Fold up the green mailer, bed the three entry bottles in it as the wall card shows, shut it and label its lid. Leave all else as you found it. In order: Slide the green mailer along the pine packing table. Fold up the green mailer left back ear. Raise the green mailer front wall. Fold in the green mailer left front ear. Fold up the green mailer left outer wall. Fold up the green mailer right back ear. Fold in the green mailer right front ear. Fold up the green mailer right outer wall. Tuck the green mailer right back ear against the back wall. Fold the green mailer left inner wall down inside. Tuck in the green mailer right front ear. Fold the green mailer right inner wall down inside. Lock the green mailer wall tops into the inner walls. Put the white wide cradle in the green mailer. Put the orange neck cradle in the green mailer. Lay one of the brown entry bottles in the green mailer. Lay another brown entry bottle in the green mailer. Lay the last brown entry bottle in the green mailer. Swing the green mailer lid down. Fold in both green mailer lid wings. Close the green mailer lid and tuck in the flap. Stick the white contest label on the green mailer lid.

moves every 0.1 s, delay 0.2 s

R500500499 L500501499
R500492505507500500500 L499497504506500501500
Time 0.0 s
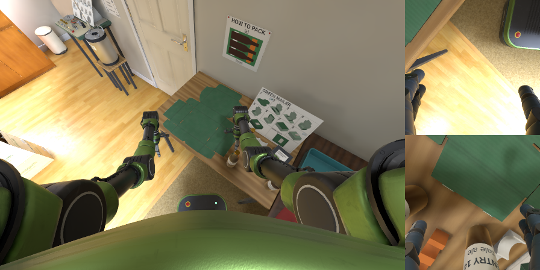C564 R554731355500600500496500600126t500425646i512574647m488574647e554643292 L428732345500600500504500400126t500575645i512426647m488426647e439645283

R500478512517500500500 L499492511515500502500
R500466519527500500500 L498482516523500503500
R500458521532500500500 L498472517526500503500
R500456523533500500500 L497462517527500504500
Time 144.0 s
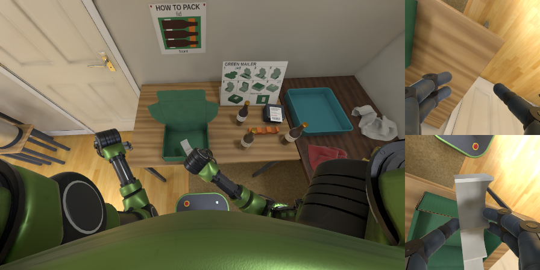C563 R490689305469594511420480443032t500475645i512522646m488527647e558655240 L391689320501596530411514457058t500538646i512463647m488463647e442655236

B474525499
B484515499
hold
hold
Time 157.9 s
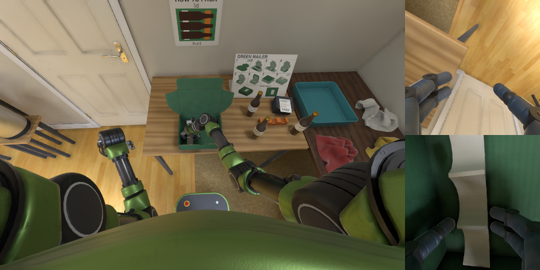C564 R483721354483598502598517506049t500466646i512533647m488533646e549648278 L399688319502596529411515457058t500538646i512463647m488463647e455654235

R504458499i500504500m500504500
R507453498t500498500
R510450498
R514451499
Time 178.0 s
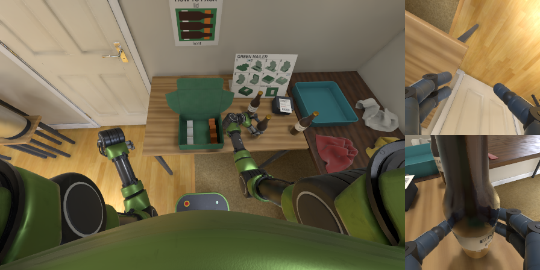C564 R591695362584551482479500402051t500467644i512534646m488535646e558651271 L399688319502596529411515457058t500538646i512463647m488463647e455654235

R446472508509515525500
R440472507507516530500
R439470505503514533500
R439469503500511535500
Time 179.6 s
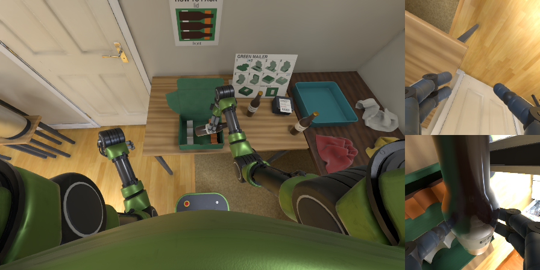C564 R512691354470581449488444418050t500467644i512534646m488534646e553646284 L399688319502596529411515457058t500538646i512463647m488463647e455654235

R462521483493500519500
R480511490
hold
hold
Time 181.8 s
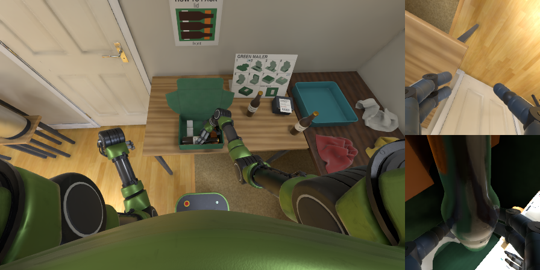C564 R497716348442561446503436423054t500463645i512535647m488534646e553647284 L399688319502596529411515457058t500538646i512463647m488463647e455654235

Rt500495500i500507500m500507500
Rt500494500i500508500
Rt500495501i500509500
Rt500498501i500510500
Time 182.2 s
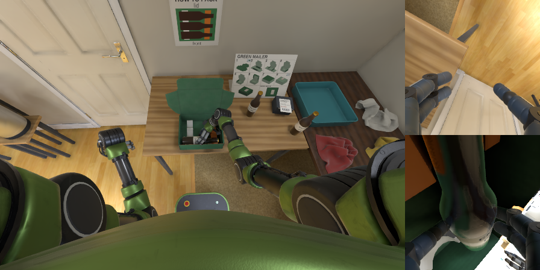C564 R497716348442561447503436423062t500459645i512537647m488540646e554647284 L399688319502596529411515457058t500538646i512463647m488463647e455654235

hold
Ri500509500
hold
hold
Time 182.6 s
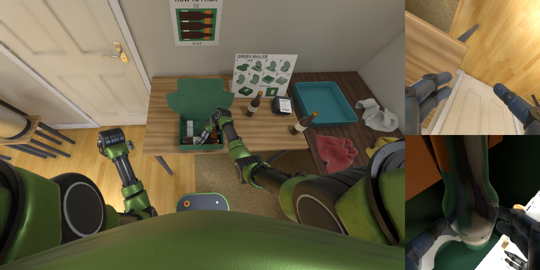C564 R497716348442561446503436423067t500457646i512541646m488541646e554647284 L399688319502596529411515457058t500538646i512463647m488463647e455654235

hold
R507494504t500497500i500509500m500504501
R514487510t500490500i500517499m500511501
R520477517i500518499
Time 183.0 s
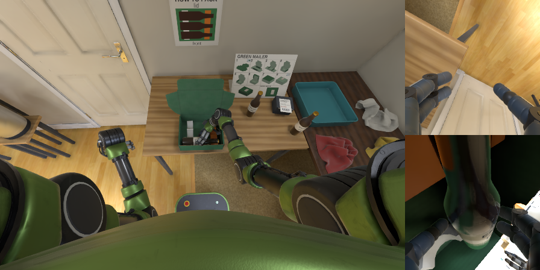C564 R497716348442561446503436423068t500457646i512543647m488541646e554647284 L399688319502596529411515457058t500538646i512463647m488463647e455654235

R524471520i500510499
R526465523i500498500
R527464524501501500500i500493501
R528469524504510496500
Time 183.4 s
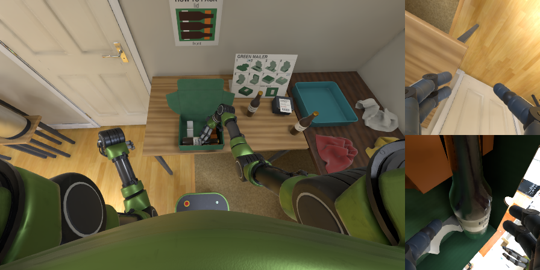C564 R503708354442561447503436423091t500447646i512559646m488551647e556645287 L399688319502596530411515457058t500538646i512463647m488463647e455654235

R530475524507520492500
R531481523510528490500
R532483521511532489500
R532486520511533489500
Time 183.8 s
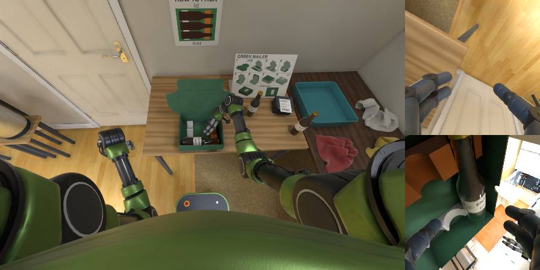C564 R514697363438568462485442420088t500447646i512553647m488552647e559647284 L399688319502596529411515457058t500538646i512463647m488463647e455654235

R533488519511533489500
R535491518512532489500
R536495516512532490500
R538499514512533490500
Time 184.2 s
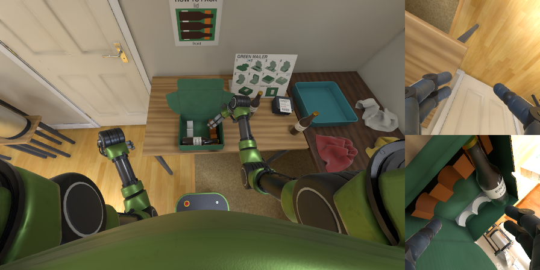C564 R524693371439579495449456426088t500447646i512553647m488552647e560650275 L399688319502596530411515457058t500538646i512463647m488463647e455654235

R540502513512533490500
R542505513512533490500
R543507513513533490500
R544510512513533491500
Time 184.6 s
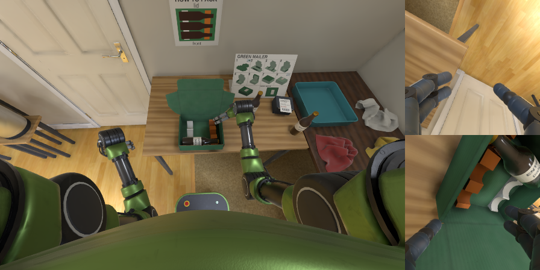C564 R537693377453584527420472447088t500447646i512553647m488552647e561653267 L399688319502596530411515457058t500538646i512463647m488463647e455654235

R545511511514532491500
R546512511514532491500
R546513511515532491500
R545514512516532492500
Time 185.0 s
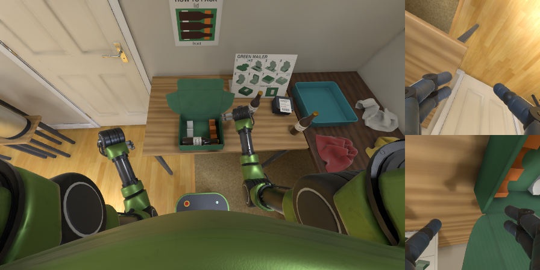C564 R550695381473582551405486473088t500447646i512553647m488552647e561654262 L399688319502596529411515457058t500538646i512463647m488463647e455654235

R544514513517532492500
R543513514518531492500
R542512514519531492500
R542511514520530491500
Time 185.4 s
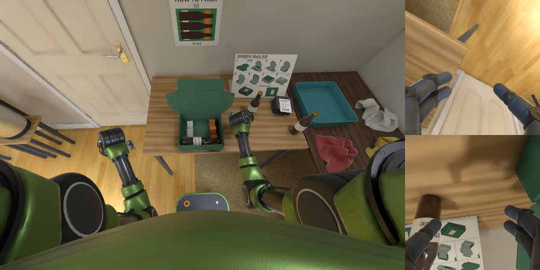C564 R566699386503572569400496508088t500447646i512553647m488552647e560653264 L399688319502596530411515457058t500538646i512463647m488463647e455654235

R539510512519528492500
R528506509514520494500
hold
R506501501503504499500
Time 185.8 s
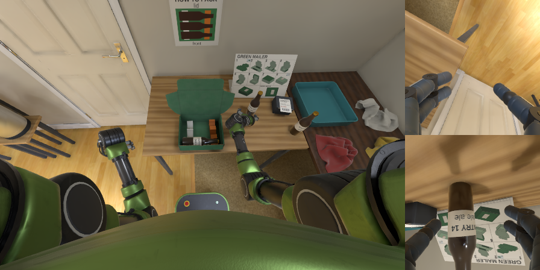C564 R580702390534554577408500540088t500447646i512553647m488552647e559651273 L399688319502596529411515457058t500538646i512463647m488463647e455654235

hold
hold
hold
R507502511
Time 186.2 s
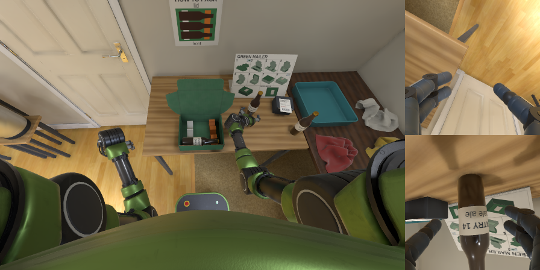C564 R582702391539550577411500545088t500447646i512553647m488552647e559651274 L399688319502596530411515457058t500538646i512463647m488463647e455654235

R513502522
R517501529
R517501529
R515500525
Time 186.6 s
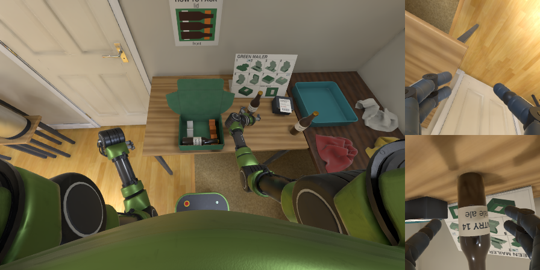C564 R584703396539550577411500546088t500447646i512553647m488552647e559648280 L399688319502596530411515457058t500538646i512463647m488463647e455654235

R513500522
R509500514
hold
hold
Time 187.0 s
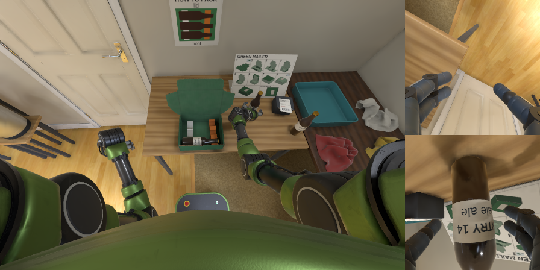C564 R589703404539550577411500545088t500447646i512553647m488552647e560645289 L399688319502596529411515457058t500538646i512463647m488463647e455654235

hold
hold
Rt500508500i500492500m500493500
Rt500511500i500489500m500489500
Rt500511500i500489500m500489500
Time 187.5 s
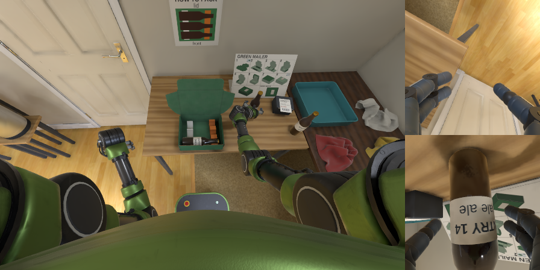C564 R590702405539550577411500545081t500451646i512549647m488549647e560644290 L399688319502596529411515457058t500538646i512463647m488463647e455654235

Rt500511500i500489500m500489500
Rt500512500i500488500m500488500
Rt500512500i500488500m500488500
Rt500504499i500497499m500496499
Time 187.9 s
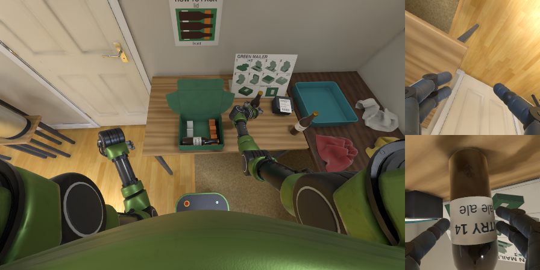C564 R590702405539550577411500545056t500463646i512537647m488537647e560644290 L399688319502596529411515457058t500538646i512463647m488463647e455654235

Rt500516495i500488497m500488497
Rt500529490i500478494m500478494
Rt500534487i500473492m500474492
Rt500532488
Rt500533488i500471492m500472492
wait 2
R501493499
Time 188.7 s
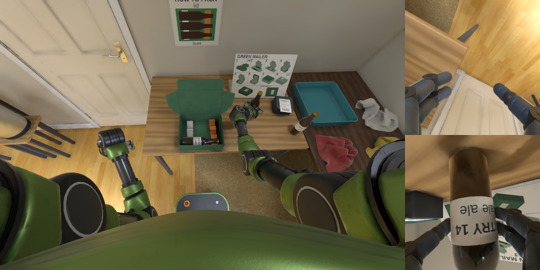C564 R590703405539550577411500545050t500467644i512535646m488534647e560644290 L399688319502596529411515457058t500538646i512463647m488463647e455654235

R501484499
R501472500
R499463498501500501500
R488464483500502509500
R476469467499504519500
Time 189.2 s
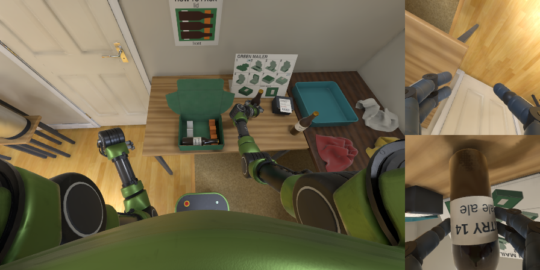C564 R589695405539550577411500545050t500467644i512535646m488534647e560646286 L399688319502596529411515457058t500538646i512463647m488463647e455654235

R466474455499505527500
R462477452498504530500
R459479452498503531500
R457480455497502532500
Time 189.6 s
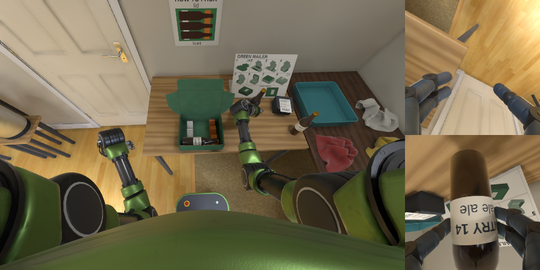C564 R578685391527561574417475550050t500467644i512535646m488534647e560651274 L399688319502596529411515457058t500538646i512463647m488463647e455654235

R454482460497502533500
R450485466497501534500
R445490474497501534500
R441496481496501533500
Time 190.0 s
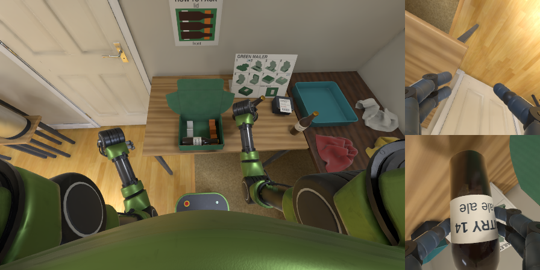C564 R564680379507569572431451553050t500467644i512535646m488534647e560653264 L399688319502596529411515457058t500538646i512463647m488463647e455654235

R438504488495501531500
R438511493494501529500
R438517497493501527500
R439521499493501525500
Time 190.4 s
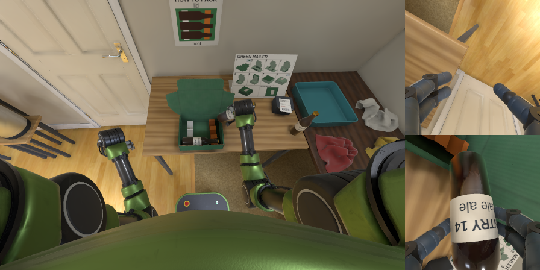C564 R540681374480570568455432557050t500467644i512535646m488534647e560653263 L399688319502596529411515457058t500538646i512463647m488463647e455654235

R440523501492502524500
R440525501492502523500
R441525503491503522500
R440525504491503521500
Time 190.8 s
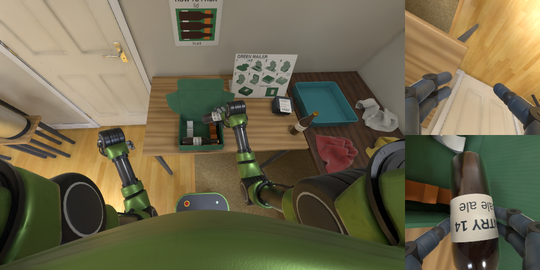C564 R522688374465569563473428564050t500467644i512535646m488534647e558653266 L399688319502596529411515457058t500538646i512463647m488463647e455654235

R441525506490503521500
R443523506491503520500
R460517504493503514500
R479509502496502508500
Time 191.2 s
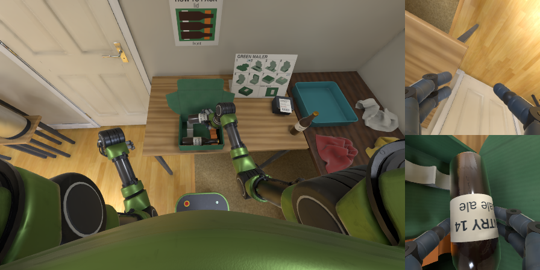C564 R502696376451566558491431572050t500467644i512535646m488534647e555651273 L399688319502596529411515457058t500538646i512463647m488463647e455654235

R494502500
hold
hold
hold
